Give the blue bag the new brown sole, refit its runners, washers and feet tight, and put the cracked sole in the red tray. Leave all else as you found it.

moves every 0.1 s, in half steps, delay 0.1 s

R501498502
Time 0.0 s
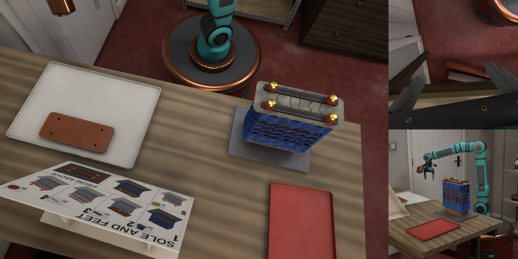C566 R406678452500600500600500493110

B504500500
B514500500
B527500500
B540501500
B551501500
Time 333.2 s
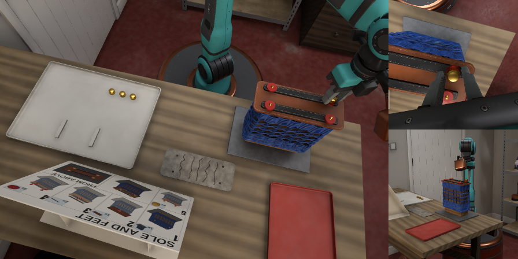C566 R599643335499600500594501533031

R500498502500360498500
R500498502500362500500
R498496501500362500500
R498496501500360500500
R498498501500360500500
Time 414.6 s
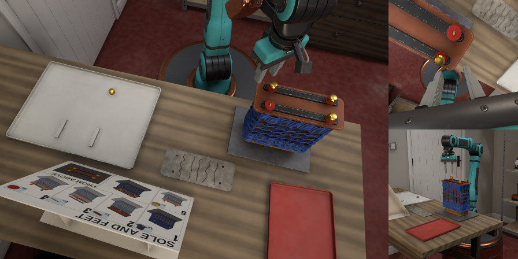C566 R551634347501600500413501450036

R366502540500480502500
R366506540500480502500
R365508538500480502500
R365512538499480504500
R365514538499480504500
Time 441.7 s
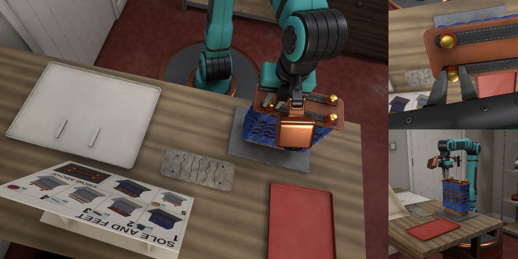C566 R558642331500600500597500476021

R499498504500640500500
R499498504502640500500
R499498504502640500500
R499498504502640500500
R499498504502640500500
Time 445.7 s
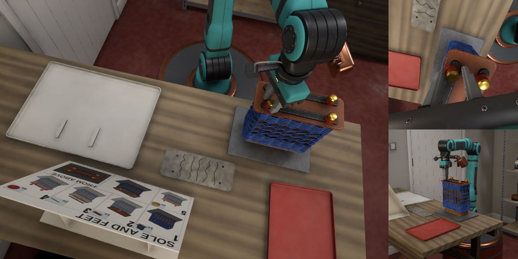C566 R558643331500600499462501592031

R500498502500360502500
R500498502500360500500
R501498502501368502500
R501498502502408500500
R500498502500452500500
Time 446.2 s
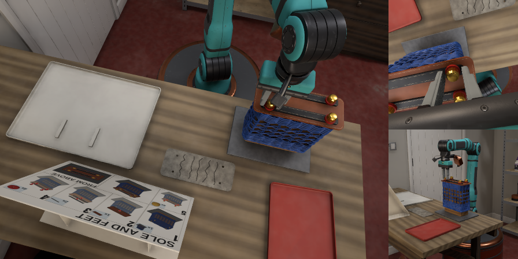C566 R558643331500600500401500516031

R500498502500484500500
hold
hold
hold
R500498502500548500469
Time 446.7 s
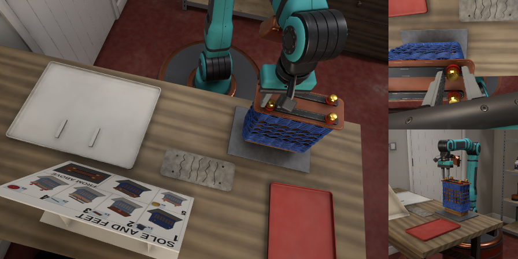C566 R558643331500600500400500503031

R500498502500594500500
R500498502500628500500
R500498502500638500500
R500498502500640500500
R500496502500640500500
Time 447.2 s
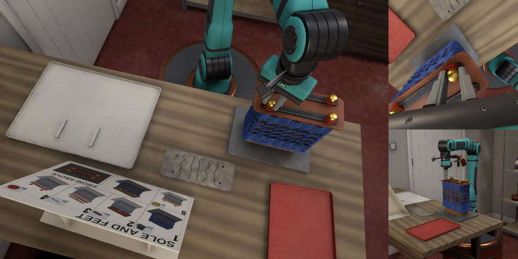C566 R558643331500600500421500561021

R498496501500640500500
R498496501500640500500
R497496503500640500500
R497496503500640500500
R497496503500640500500
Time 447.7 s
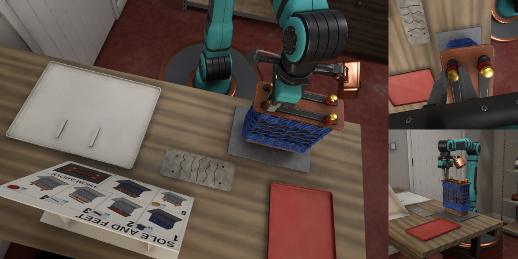C566 R558643331500600500524500597021

R499496504500640500500
R499496504500640500500
R499496504500640500500
R499496504500640500500
R499496504500640500500
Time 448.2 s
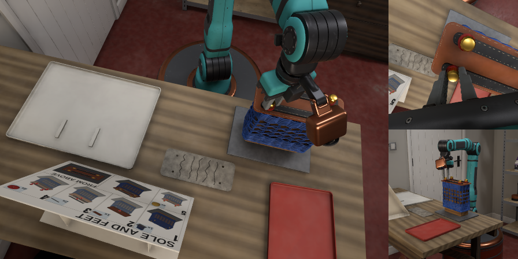C566 R558643331500600500596500527021

R499496504500640500500
R499496504500640500500
R499496504500640500500
R499496504500640500500
R499496504500640500500
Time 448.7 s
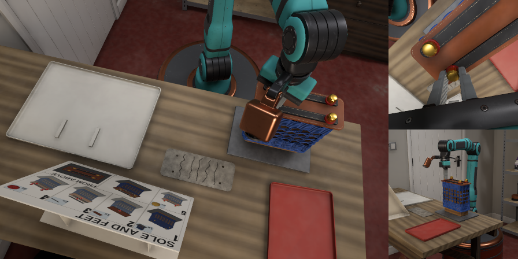C566 R558643331500600500572500430021

R501496504500640500500
R501496504500640500500
R501496504500640500500
R501496504500640498500
R501496502500640498500
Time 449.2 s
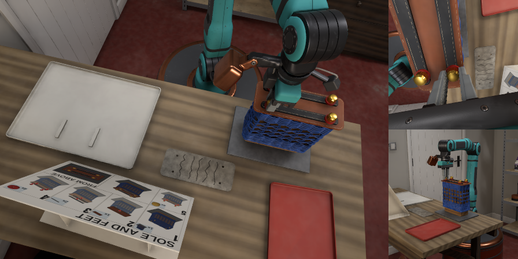C566 R558643331500600499476499403021

R500496502500640498500
R500496502502634499500
R500496502502594500500
R500498502500550500500
R500498502500518500500
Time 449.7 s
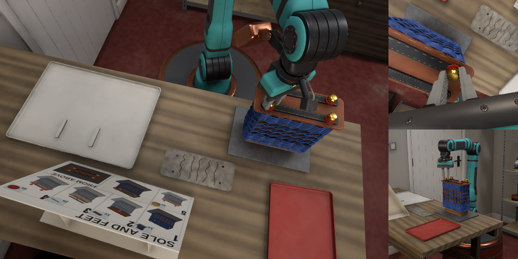C566 R558643331500600500409500458021

hold
hold
hold
R500498502500502500516
hold
hold
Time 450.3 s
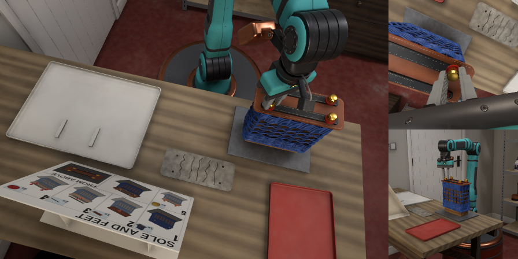C566 R558643331500600500408500462024

hold
R500480502
R500446502
R500434502
R500452502
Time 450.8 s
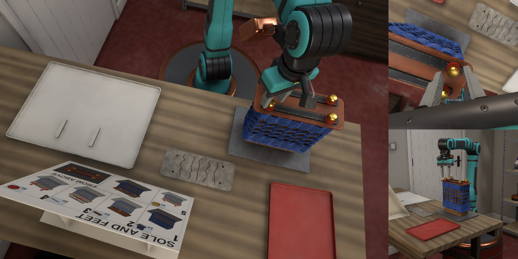C566 R558638331500600500407500462037

hold
hold
hold
R477494484500490500540
R451490465500478500540
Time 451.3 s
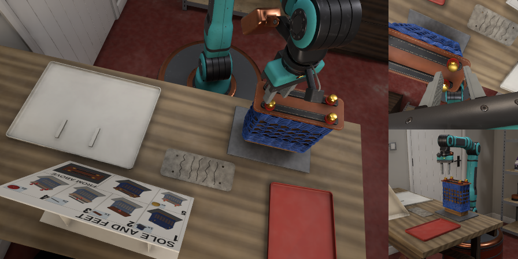C566 R557634331500600500407500462037

R422490441500466500540
R405496427500460500540
R396510420500456500523
R396526420498456501500
R408558431498456501500
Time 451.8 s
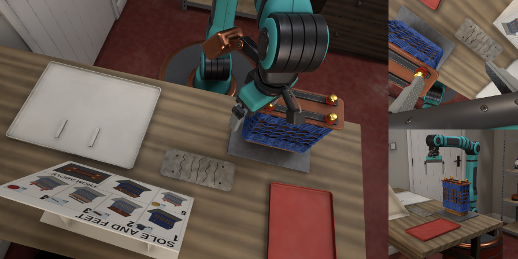C566 R540634317501600501421501439110

R423586444498456501500
R443610457500454502500
R456624468500454502500
R470632478500454502500
R477636486498454501500
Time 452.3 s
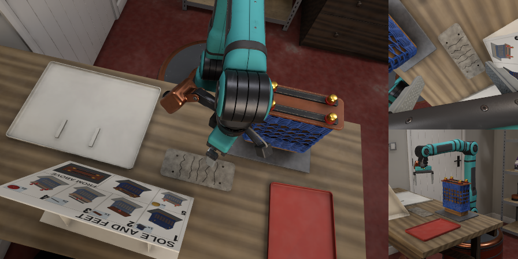C566 R527654306501600501446501416110

R484638490498454501500
R489638493498456501500
R493636496500466502500
R494630499500478502500
R496612501
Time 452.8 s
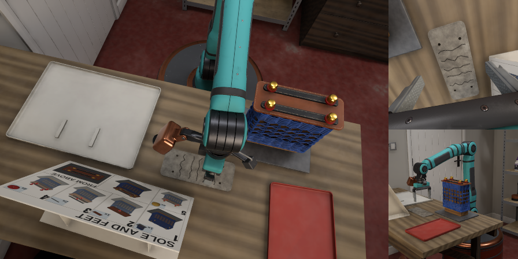C566 R524684303500600500474500404110

R500588502
R500554502
hold
hold
hold
